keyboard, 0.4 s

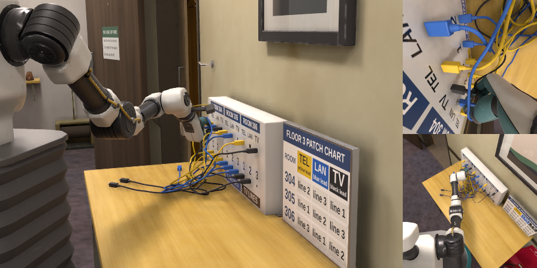R 18 331 1810, 46 4 89, -5 100 -2, 0, tips 14 37 124, 17 59 126, 6 45 63, -10 43 56, -22 42 51. Base. Camera 496, 0 19 98, 100 2 0

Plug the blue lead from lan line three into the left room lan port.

> a3 f3 z10 thumb -3 -33 10 index -6 32 11 middle 0 -1 8 ring 0 -3 9 little 0 -3 7
